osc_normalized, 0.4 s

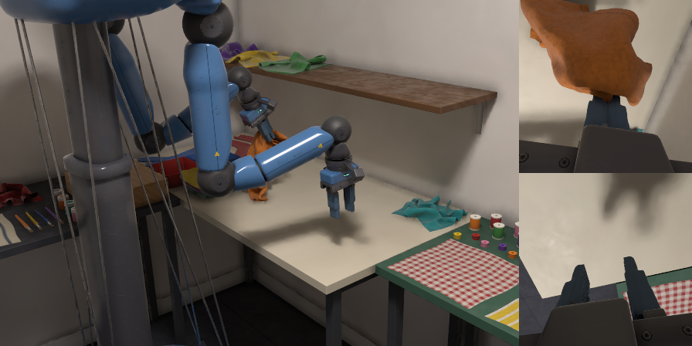R 354 -381 123, 9 -1 -100, 98 -18 9, 42. L 509 27 217, 43 -8 -90, 88 -16 44, 4. Base. Camera -813 -1255 766, 66 67 -34, 70 -72 -5

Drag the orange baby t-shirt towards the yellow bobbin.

[0.000, 0.000, 0.000, 0.000, 0.000, 0.000, 0.11, -0.025, -0.344, -0.176, 0.022, 0.112, 0.001, 1.00, 0.000, 0.000, 0.000]
